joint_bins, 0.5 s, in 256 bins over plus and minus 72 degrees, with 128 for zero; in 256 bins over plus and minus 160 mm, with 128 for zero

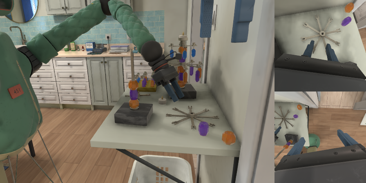R joints -24 133 33 93 128 -89 24, 731 -448 326, 0 0 -100, 0 -100 0, 110. L joints 125 23 -125 111 -95 34 51, 771 -78 69, 43 -40 -81, -68 -74 0, 40. Torso joints 475. Base. Camera 552 -799 345, 8 94 -32, 99 -9 -4

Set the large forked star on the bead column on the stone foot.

128 128 128 128 128 128 128 255 123 120 130 116 133 129 123 94 129 128 128 128
